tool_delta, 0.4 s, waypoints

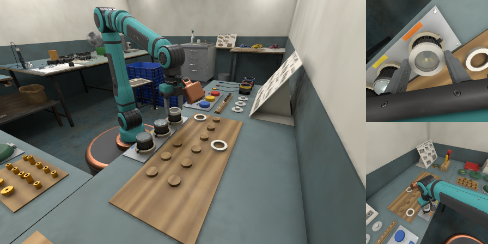R -46 324 695, 0 100 0, 80 0 59, 58. Camera 391, -1 49 87, 100 2 0

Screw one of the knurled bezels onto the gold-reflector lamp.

R499500501500500628492
